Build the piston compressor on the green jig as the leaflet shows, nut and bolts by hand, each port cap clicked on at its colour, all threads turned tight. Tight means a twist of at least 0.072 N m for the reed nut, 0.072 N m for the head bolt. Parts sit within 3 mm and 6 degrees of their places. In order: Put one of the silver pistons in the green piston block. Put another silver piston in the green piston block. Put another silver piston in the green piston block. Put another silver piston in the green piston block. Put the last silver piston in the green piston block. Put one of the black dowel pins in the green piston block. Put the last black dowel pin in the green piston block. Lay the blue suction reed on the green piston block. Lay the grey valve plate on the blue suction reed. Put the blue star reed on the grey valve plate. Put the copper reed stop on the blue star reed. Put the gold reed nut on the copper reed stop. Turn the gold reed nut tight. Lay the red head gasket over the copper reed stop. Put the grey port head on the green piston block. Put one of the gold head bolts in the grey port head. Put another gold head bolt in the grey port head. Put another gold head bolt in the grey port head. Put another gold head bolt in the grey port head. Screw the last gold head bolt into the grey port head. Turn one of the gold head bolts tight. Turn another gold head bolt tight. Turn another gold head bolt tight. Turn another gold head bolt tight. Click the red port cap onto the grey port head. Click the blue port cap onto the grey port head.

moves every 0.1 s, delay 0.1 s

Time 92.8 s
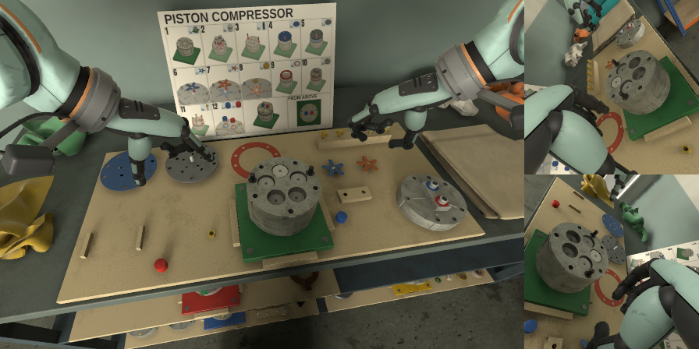C551 R545560319500600500405500533018t514518590i514561591m505536562e621535268 L471560307500600499411500455061t513510603i513412604m505463562e383519267 E499537

R500499499e498473493 Le501502502
Re497473493
Re496477495
Re495478496
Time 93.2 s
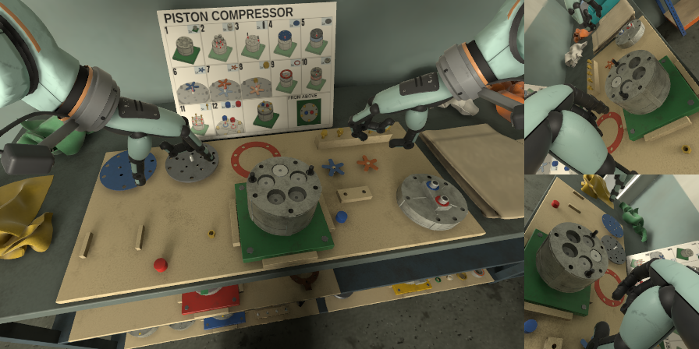C552 R545560318500600500405500533018t514518590i514561591m505536562e621519263 L471560307500600499411500455061t513510603i513412604m505463562e383518267 E499537

Re494478496
Re493479497
Re492479497
Re490477497
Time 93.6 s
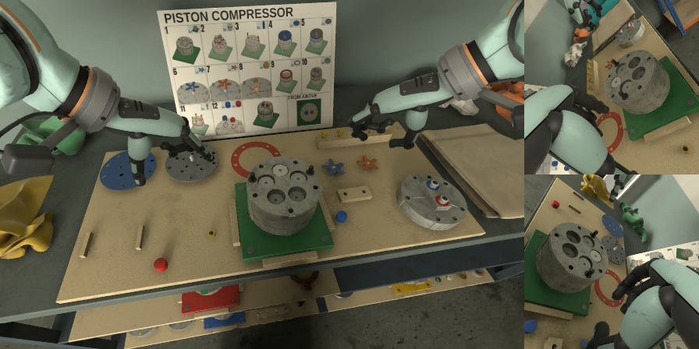C552 R545560318499600500405499533018t514518590i514561591m505536562e618509261 L471560307500600499411500455061t513510603i513412604m505463562e383519267 E499537

Re490480498
hold
hold
hold
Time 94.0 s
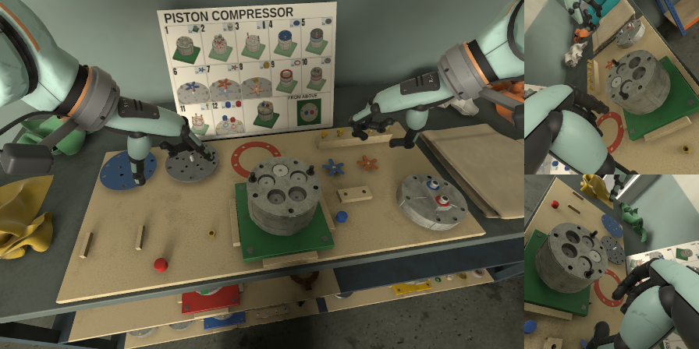C552 R545560318500600500405500533018t514518590i514561591m505536562e616504259 L471560307500600499411500455061t513510603i513412604m505463562e383518267 E499537

hold
hold
hold
hold
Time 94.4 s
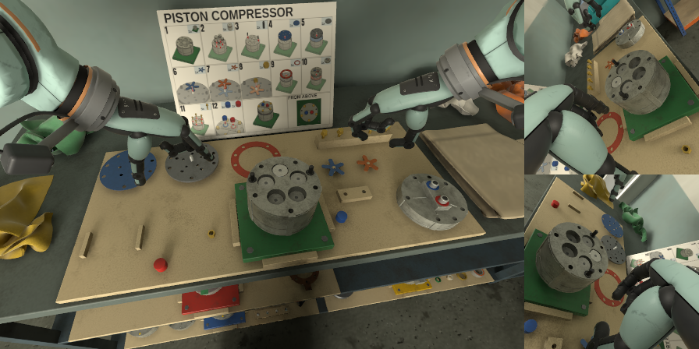C552 R545560318500600500405500533018t514518590i514561591m505536562e616504259 L471560307500600499411500455061t513510603i513412604m505463562e383518267 E499537

hold
Re504512505
Re507520507
Re506519506
